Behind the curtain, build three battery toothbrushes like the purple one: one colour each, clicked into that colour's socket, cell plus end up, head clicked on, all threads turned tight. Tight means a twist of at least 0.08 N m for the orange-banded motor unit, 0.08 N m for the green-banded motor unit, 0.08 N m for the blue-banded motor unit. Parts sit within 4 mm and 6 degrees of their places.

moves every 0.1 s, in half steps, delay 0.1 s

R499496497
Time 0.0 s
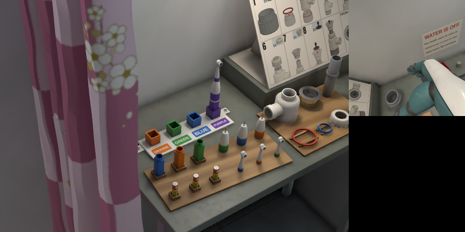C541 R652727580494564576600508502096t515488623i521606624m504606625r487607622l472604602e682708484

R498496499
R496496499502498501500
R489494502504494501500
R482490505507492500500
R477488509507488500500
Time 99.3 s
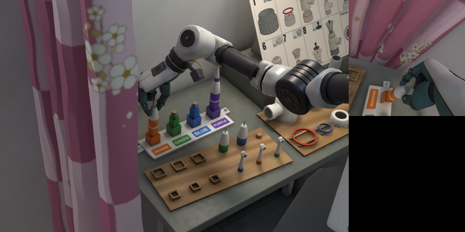C541 R491748540497600500402497479005t507531624i524558626m507545569r490541562l478541556e574693498

Ri496489496
Rt509514496
Rt504500500i498501500
Rt502498500i499503500
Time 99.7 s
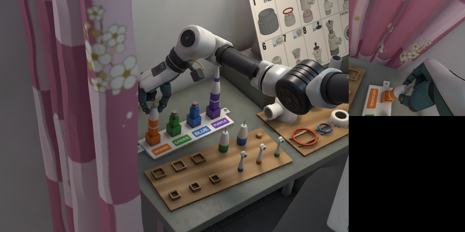C541 R491748540497600500402497479008t515529625i516560625m507545569r490541562l478541556e574693498

Rt502496500i500505500
Rt499497500i501504500
Rt493499500i507502500
Rt487503500i512497500
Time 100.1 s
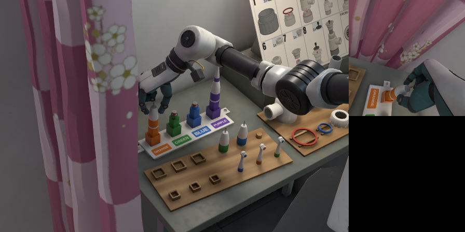C541 R491749540498600500402498479014t517526625i516565626m507545569r490541562l478541556e574694498

Rt486506500i513494500
Rt491507499i507493499
Rt500509499i500491498
Rt507512498i494488497
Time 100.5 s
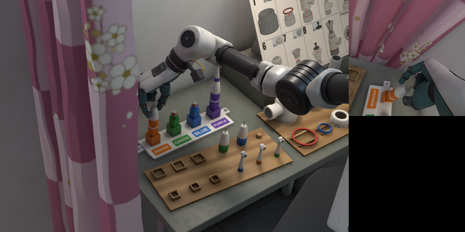C541 R491749540498600500402498479007t502531625i530560625m507545569r490541562l478541556e574694498

Rt510512498i494488496
Rt510508499i495491497
Rt510507499
Rt511508498i495492496
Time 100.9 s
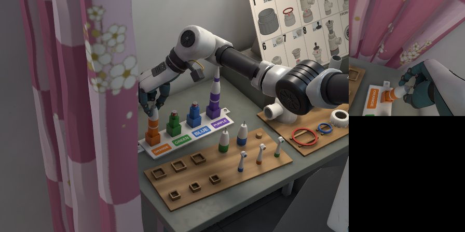C541 R491748540497600500402498479001t504535624i527556625m507545569r490541562l478541556e574694498

Rt511509497i494491496
Rt512509497i494491496
Rt512511496i494490496
Rt511512496i495489496
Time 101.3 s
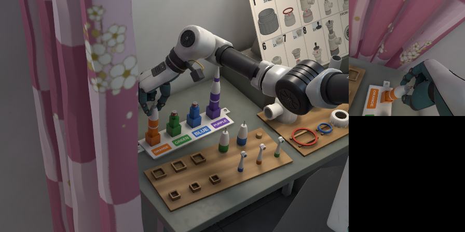C541 R491748540497600500402497479006t508531624i522558625m507545569r490541562l478541556e574694498

Rt510514496
hold
Rt503499499i499502500
Rt502496499i499505500
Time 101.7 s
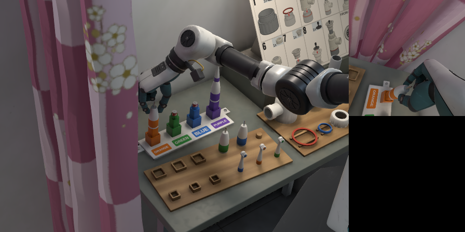C541 R491748541497600500402497479008t516529625i516560625m507545569r490541562l478541556e574694498

Rt501496500
Rt495498500i504503500
Rt489501500i510500500
Rt485506500i513496500
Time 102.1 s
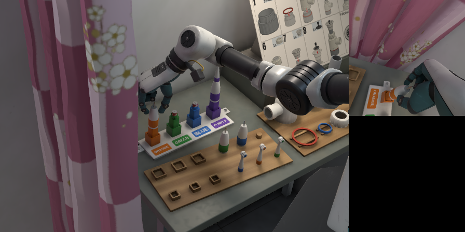C541 R491748540497600500402498479015t516525624i516565625m507545569r490541562l478541556e574694498

Rt489507500i511494500
Rt497509500i504492499
Rt505511499i497489498
Rt509512498i493487496
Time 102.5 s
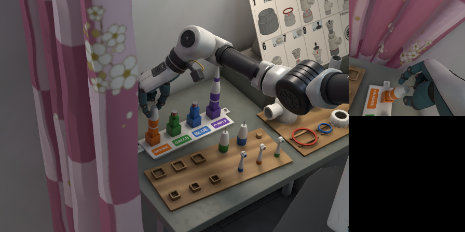C541 R491748540498600500402498479005t502532624i530559625m507545569r490541562l478541556e574694498

Rt510508499i494491497
Rt510507499
Rt511507498i495492496
Ri495491496
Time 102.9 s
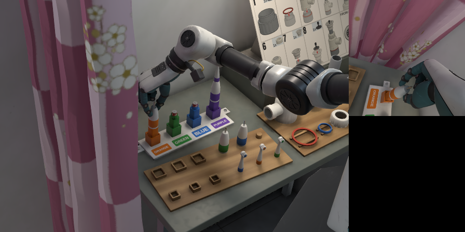C541 R491748540497600500402497479002t505534624i526556625m507545569r490541562l478541556e574694498

Rt511509497i494491496
Rt511511497
Rt511512496i495490496
Rt510513496
